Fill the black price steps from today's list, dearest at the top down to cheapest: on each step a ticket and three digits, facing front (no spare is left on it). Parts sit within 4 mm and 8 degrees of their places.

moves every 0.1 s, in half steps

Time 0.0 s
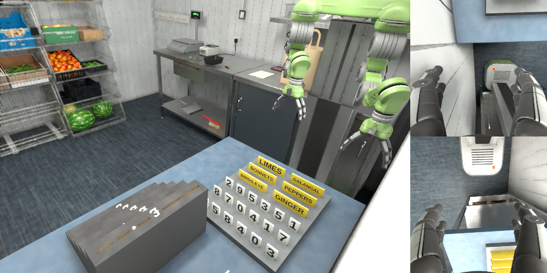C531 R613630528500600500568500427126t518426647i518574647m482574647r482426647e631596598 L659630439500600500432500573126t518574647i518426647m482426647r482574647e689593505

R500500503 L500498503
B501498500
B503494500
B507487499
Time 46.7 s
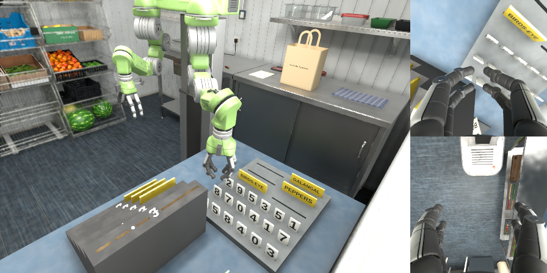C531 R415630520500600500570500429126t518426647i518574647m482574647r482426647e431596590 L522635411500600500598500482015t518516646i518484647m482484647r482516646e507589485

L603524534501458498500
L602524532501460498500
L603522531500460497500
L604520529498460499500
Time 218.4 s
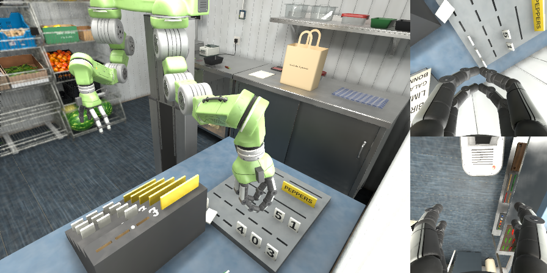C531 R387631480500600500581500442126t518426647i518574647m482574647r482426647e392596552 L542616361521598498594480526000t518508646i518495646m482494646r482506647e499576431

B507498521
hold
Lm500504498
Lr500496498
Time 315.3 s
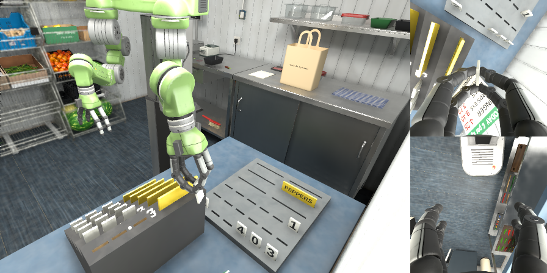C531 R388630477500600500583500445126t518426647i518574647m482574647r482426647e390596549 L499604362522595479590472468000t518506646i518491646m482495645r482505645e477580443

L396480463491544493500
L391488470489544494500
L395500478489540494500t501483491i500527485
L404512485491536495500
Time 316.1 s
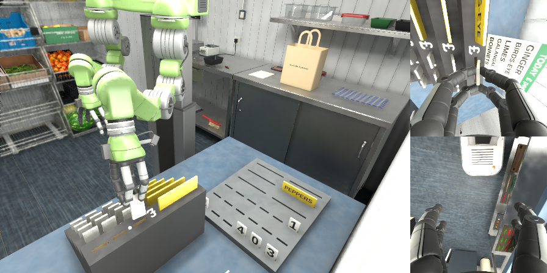C531 R388630478500600500583500445126t518426647i518574647m482574647r482426647e390596550 L464607352514591461564461434000t519507646i518491646m482495645r482505645e465588443

L497512500499502502500
hold
L500498503
hold
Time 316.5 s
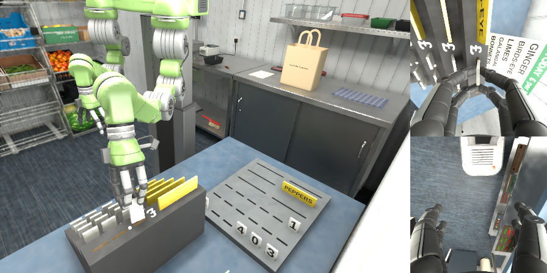C531 R388630478500600500583500445126t518426647i518574647m482574647r482426647e390596549 L464609351513591460564461434000t519507646i518491646m482495645r482505645e465589444

hold
L503502502500504503500
L505506504500506503500e507512498
L502506507500504503500
L500504510503500502500
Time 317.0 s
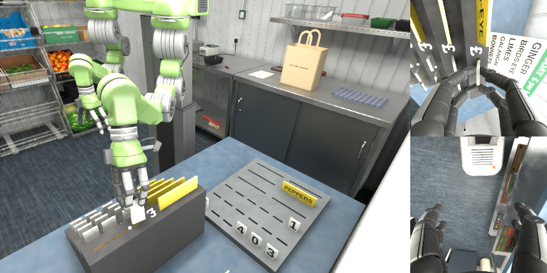C531 R388630477500600500583500445126t518426647i518574647m482574647r482426647e390596549 L465610352511591460563463432000t519507646i518491646m482495645r482505645e466591444

L503500502515498507500
L508498493527496511500
L510500485534496515500
L509506479537498514500
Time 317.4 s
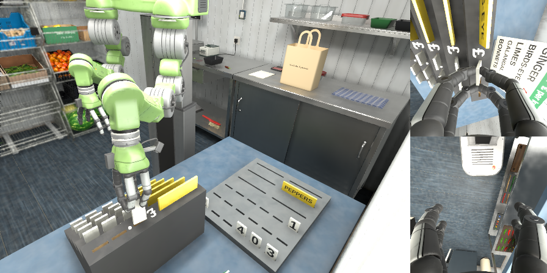C531 R388630478500600500583500445126t518426647i518574647m482574647r482426647e390596549 L466611351505597476567479428000t519507646i518491646m482495645r482505645e468581436

L509510476536498513500
L508516481534498512500
L505510491521498506500
L503500500506500502500
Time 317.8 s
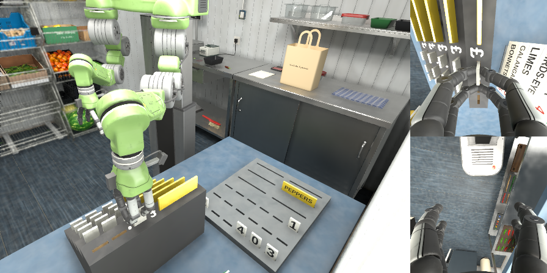C531 R389630477500600500583500445126t518426647i518574647m482574647r482426647e390596550 L467614347497600499568501427000t519507646i518491646m482495645r482505645e470567423

hold
Lt499483491i501527484
Li501527484
L499498502i501527484
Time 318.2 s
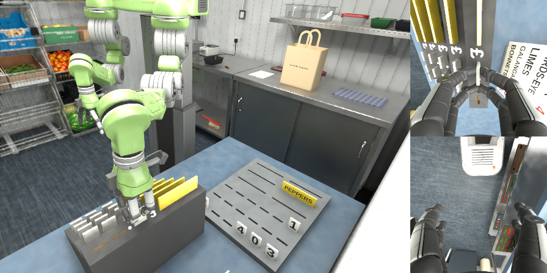C531 R388630478500600500583500445126t518426647i518574647m482574647r482426647e390596550 L467614347497600499568501427000t518507646i518491646m482495645r482505645e471568423

Li501527485
L497498500i501527485
L498498503i501527485
Li501527485
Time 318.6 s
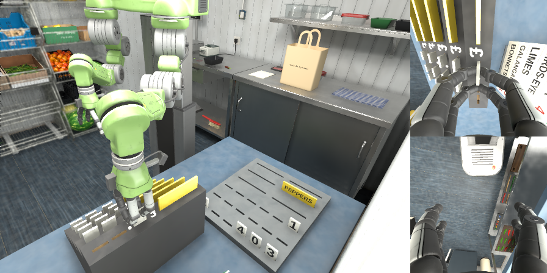C531 R389630477500600500583500445126t518426647i518574647m482574647r482426647e390596550 L467614347497600499568501427000t518507646i518491646m482495645r482505645e470567423

Li501527485
Li501527485
Lt500491496i501514493m500512494r500488494
Lt500501500i500501500m500501500r500499500
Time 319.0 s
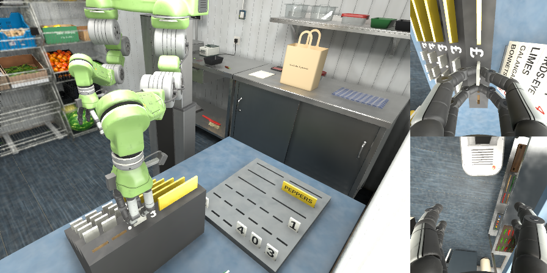C531 R389630477500600500583500445126t518426647i518574647m482574647r482426647e390596550 L467614347497600499568501427000t518507646i518491646m482495646r482505645e470568423

Li500499500m500499500r500501500
Lt500501500i500499500m500499500r500501500
Lt500501499i500498499m500498499r500502499
Lt500502500i500498500m500498500r500502500
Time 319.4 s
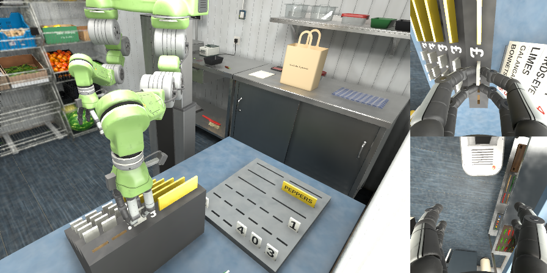C531 R388630477500600500583500445126t518426647i518574647m482574647r482426647e390596550 L467614347497600499568501427005t518509647i518488646m482492646r482508645e470568423

Lt500503500i500497500m500497500r500502500
Lt500503500m500497500r500502500
Li500499500m500497500r500503500
Li500501500m500497501r500503501
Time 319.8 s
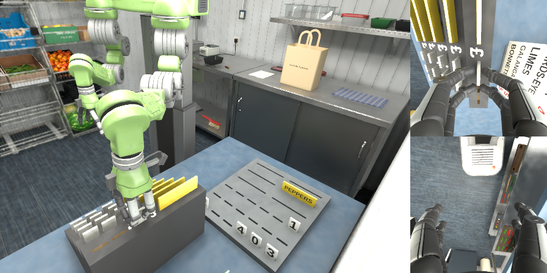C531 R389630477500600500583500445126t518426647i518574647m482574647r482426647e390596550 L467614347497600499568501427010t518513646i518486646m482489646r482510645e470568423

L499494504t500502500i500499500m500496501r500504501
L498490506
L502478507500498500500t500503500i500498500m500496500r500504500
L511460509500494500500r500503500
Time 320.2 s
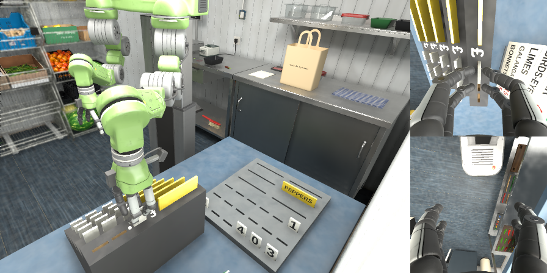C531 R388630477500600500583500445126t518426647i518574647m482574647r482426647e390596550 L467611347497600499569501428014t518515647i518485646m482485647r482514646e471566423

L532454515500484500500i500499500
L556464526500472500500
L574484533500464500500
L585500534501458498500e537518521
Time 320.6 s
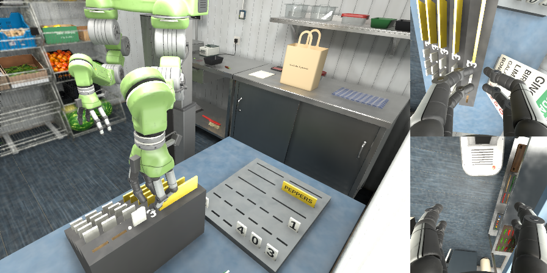C531 R389630478500600500583500445126t518426647i518574647m482574647r482426647e390596550 L480605352497600498583501444015t518516646i518484646m482484646r482516646e475563427

L589514535501452498500e538528520
L589526535501446498500
L589536535501442498500
L589544535501442498500
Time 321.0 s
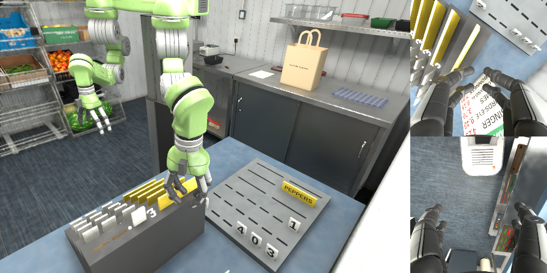C531 R389630477500600500583500445126t518426647i518574647m482574647r482426647e390596550 L499612359499600498598501481015t518516646i518484646m482484646r482516646e483568433

L588550534501440498500
L585554532500440500500
L583558530500440500500
L580564531503440500500
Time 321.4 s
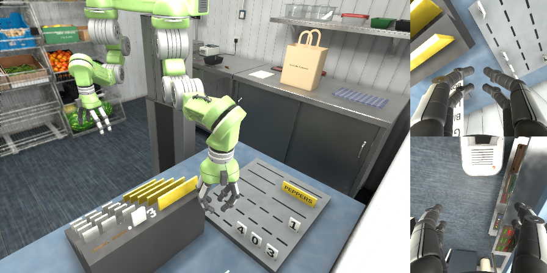C531 R389630478500600500583500445126t518426647i518574647m482574647r482426647e390596550 L517624366499600499597501525015t518516646i518484646m482484646r482516646e491575438

L574566529501444498500
L568566526501448498500
L563564524501454498500
L555562521500458500500
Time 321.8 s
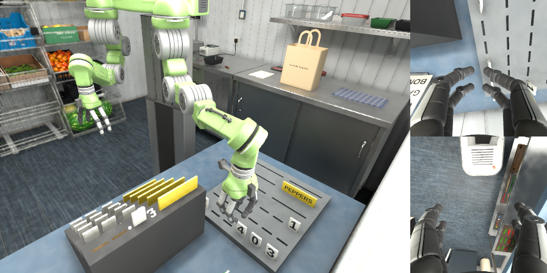C531 R389630477500600500583500445126t518426647i518574647m482574647r482426647e390596549 L532639371500600500581500559015t518516646i518484646m482484646r482516646e497580440

L545554518498466499500
L533544513498476499500
L521532509498484499500
L511524506
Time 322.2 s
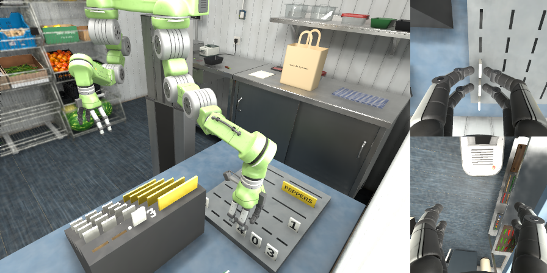C531 R389630477500600500583500445126t518426647i518574647m482574647r482426647e390596549 L538648373500600500570500571015t518516646i518484646m482484646r482516646e501584440

L506514505
L502506504
L500498503500500500500
hold
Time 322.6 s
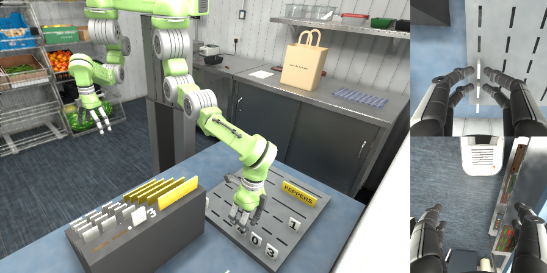C531 R388630477500600500583500445126t518426647i518574647m482574647r482426647e390596549 L539650373500600500570500571015t518516646i518484646m482484646r482516646e501585440

hold
hold
L499512502
L499526502t500498500i500501500m500502500r500499500
L499530502t500496499i500506498m500506498r500495498
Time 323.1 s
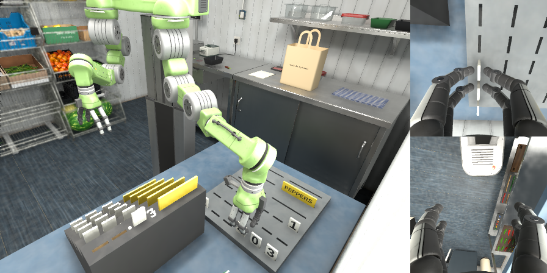C531 R388630478500600500583500445126t518426647i518574647m482574647r482426647e390596549 L539652373500600500570500571015t518516646i518484646m482484646r482516646e501586440

L500524503t500499500i500501500m500502500r500499500
L500512503t500496499i500506498m500506498r500494498
L500502503t500501501i500498501m500498501r500501501
hold
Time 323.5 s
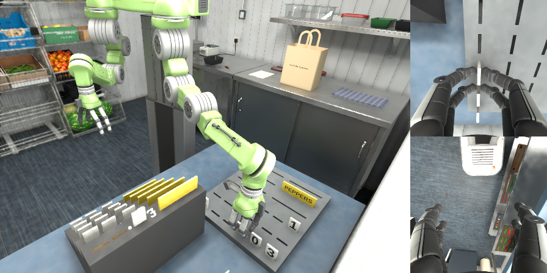C531 R389630477500600500583500445126t518426647i518574647m482574647r482426647e390596549 L539656373500600500570500571009t518513646i518488646m482488646r482512646e501587440

Lt500499500i500500501m500500501r500501501
Lt501495500i500504501m500504501r500497501
hold
Lt500496500i500505500m500505500r500496500
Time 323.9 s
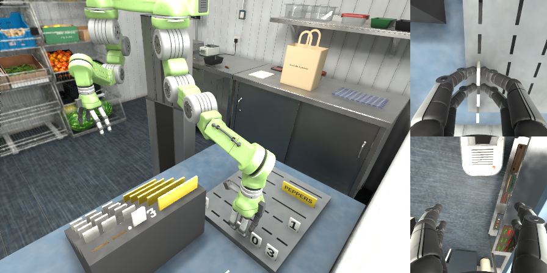C531 R389630477500600500583500445126t518426647i518574647m482574647r482426647e390596549 L539656373500600500570500571004t519509647i518489647m482490647r482511647e501587440

Lt499500500i500501500m500506500r500495500
Lr500495500
Lr500495500
Lt501492497i500511495m500509495r500491496
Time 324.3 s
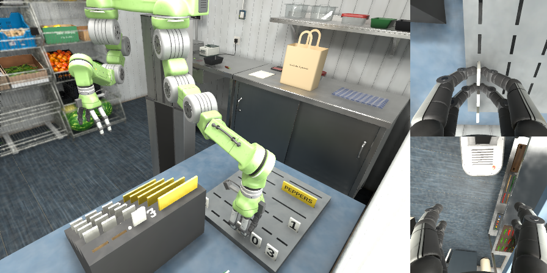C531 R389630477500600500583500445126t518426647i518574647m482574647r482426647e390596549 L539656373500600500570500571004t518510647i518490647m482494648r482507647e501587440

Lt501485493i500521490m500518489r500482490
Lt501481490i500527485m500525484r500476484
Lr500477485
Lt500482491r500477486
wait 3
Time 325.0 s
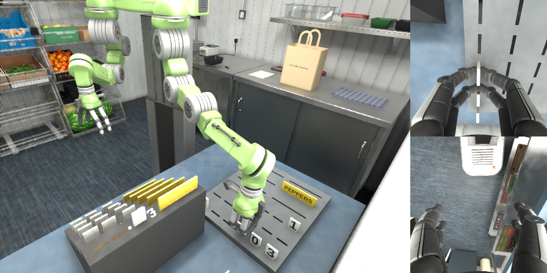C531 R389630477500600500583500445126t518426647i518574647m482574647r482426647e390596549 L539656373500600500570500571000t519507646i518492646m482495645r482505645e501587440

L498492503
L498484503
L500480503
L500480503
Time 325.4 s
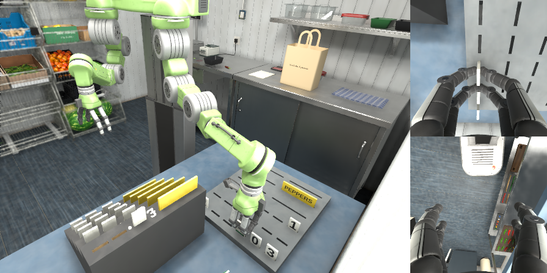C531 R389630477500600500583500445126t518426647i518574647m482574647r482426647e390596549 L539654373500600500570500571000t519507646i518492646m482495645r482505645e501587440

L500482503
L499482502
L500478503
L499476504
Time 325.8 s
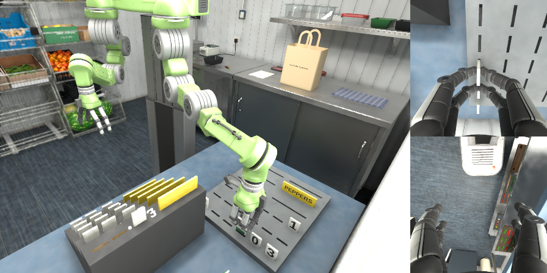C531 R389630477500600500583500445126t518426647i518574647m482574647r482426647e390596549 L539650373500600500570500571000t519507646i518492646m482495645r482505645e501585440

L499482504
hold
hold
hold
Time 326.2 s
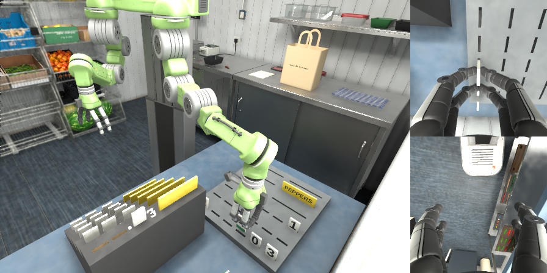C531 R389630477500600500583500445126t518426647i518574647m482574647r482426647e390596549 L539648373500600500570500571000t519507646i518492646m482495645r482505645e501584440

L491478483501508498500
L480456461501516496500
L468440441502526491500
L458440434503534490500
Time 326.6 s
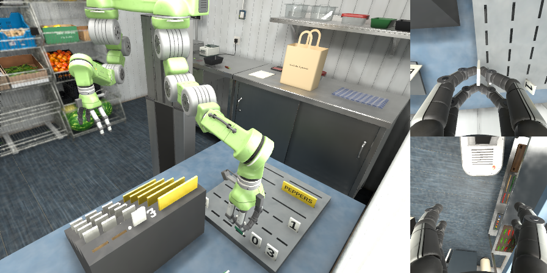C531 R389630478500600500583500445126t518426647i518574647m482574647r482426647e390596549 L534639363504600501579496561000t519507646i518492646m482495645r482505645e500579434

L451436430502542488500
L444438432500544490500e470468451
L439440436499546489500e465472457
L432440441497548488500
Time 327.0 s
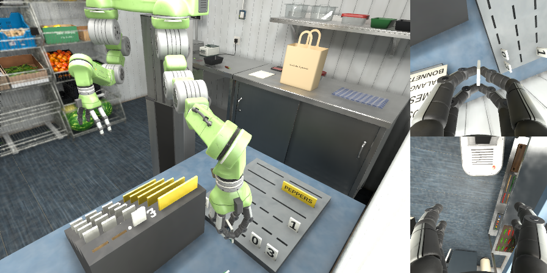C531 R389630477500600500583500445126t518426647i518574647m482574647r482426647e390596550 L523627348512599499594489532000t519507646i518492646m482495645r482505645e494571424

L427444447497548488500
L421446452496550486500
L414448460496550486500
L410450469494550488500
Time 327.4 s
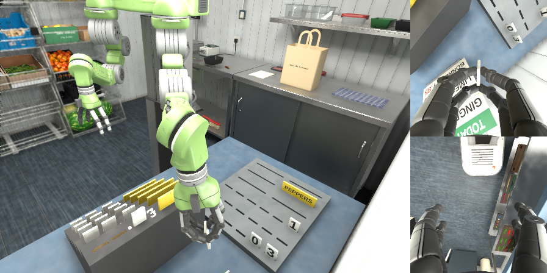C531 R388630477500600500583500445126t518426647i518574647m482574647r482426647e390596550 L506616338520597491598479496000t519507646i518492646m482495645r482505645e484567419

L405456478492550488500
L402462486490550490500
L398466496492550491500
L398470506492548491500
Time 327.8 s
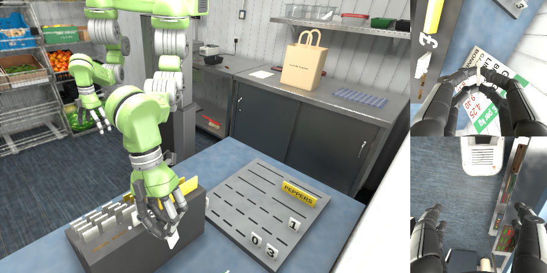C531 R388630477500600500583500445126t518426647i518574647m482574647r482426647e390596550 L485608334522595477588471463000t519507646i518492646m482495645r482505645e473570422

L398478516491546493500
L397484523489544494500
L405492529491538495500
L417500534492532497500
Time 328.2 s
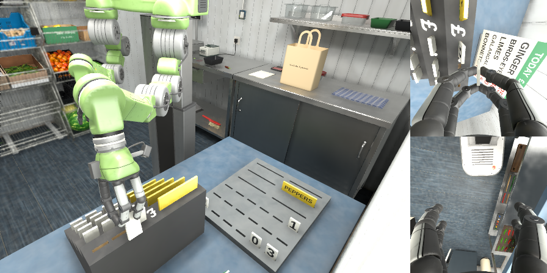C531 R388630478500600500583500445126t518426647i518574647m482574647r482426647e390596550 L464606338518592464572463441000t519507646i518492646m482495645r482505645e464578430

L436506529494526498500
L456510524497518498500
L472514516498510499500
L485514509
